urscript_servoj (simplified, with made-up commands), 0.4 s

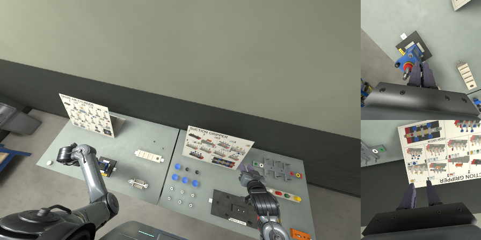R joints -38 12 11 136 -20 -51 26, 363 -300 314, 71 0 -71, 0 100 -1, 30. L joints -5 4 51 94 64 -97 111, 177 583 172, 0 0 -100, 70 -71 0, 9. Torso joints 700. Base. Head 15 64. Camera 220 16 992, 42 11 -90, 26 -97 0
right: servoj([-0.6713, 0.2096, 0.2002, 2.3766, -0.3575, -0.8897, 0.4610])
right: rq_move(174)
left: servoj([-0.0947, 0.0644, 0.8816, 1.6386, 1.1099, -1.6977, 1.9341])
left: rq_move(230)
set_torso([0.700])
set_base([0.000, 0.000, 0.0000])
set_head([0.2622, 1.1171])

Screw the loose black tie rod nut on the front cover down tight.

left: servoj([-0.0942, 0.0424, 0.9035, 1.6584, 1.0148, -1.6889, 1.7860])
left: rq_move(238)
set_base([0.000, 0.000, 0.0002])
set_head([0.2638, 1.1173])
